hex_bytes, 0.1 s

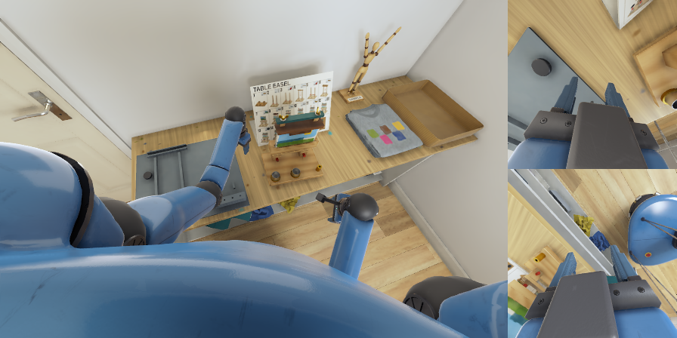R 309 704 205, 8 97 24, -22 25 -94, 66. L -63 741 525, 3 100 4, 82 0 -57, 53. Base. Camera 1558, 0 88 48, 100 0 0

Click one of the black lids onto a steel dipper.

8008008008008008004B38066D57FF7FD7D98046E6800800800
